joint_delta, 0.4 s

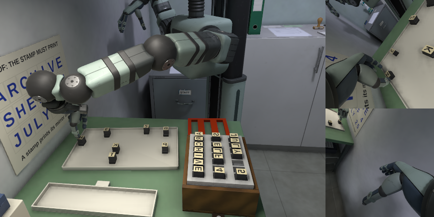R joints 170 41 89 142 80 -41 14, 283 -140 251, 0 0 -100, 100 0 0, 81, tips 13 -10 103, 18 89 104, 3 90 105, -11 90 102. L joints 105 27 27 35 -39 -96 -92, 572 268 57, 5 -2 -100, 48 88 1, 21, tips 13 -16 105, 13 -62 106, 5 -37 62, -9 -34 56. Torso joints 607. Base. Camera 547 906 425, -30 -83 -47, -93 37 -5

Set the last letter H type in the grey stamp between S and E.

R500500500499501499498500 L479487511473529497467501t500500500i500500499m500500499r500500499 B500500500
